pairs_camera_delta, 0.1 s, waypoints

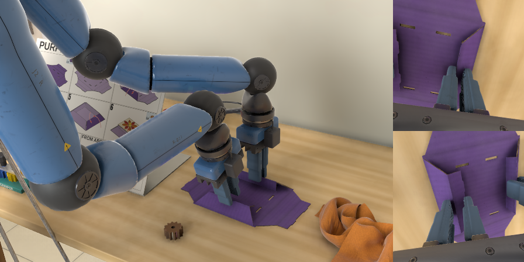R 66 128 1184, 24 73 64, 56 -64 52, 19. L 132 91 1262, 4 90 43, 61 -36 71, 11. Base. Camera 710, -7 -88 -47

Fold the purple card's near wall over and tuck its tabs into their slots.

R: position x=+0 y=+2 z=+0 rotation rx=+0.7 ry=+0.1 rz=+0.0 grip=-1 | L: position x=-3 y=+7 z=+2 rotation rx=-0.7 ry=-0.5 rz=+0.9 grip=-3 | base forward=+0 left=+0 turn_left=+0.0
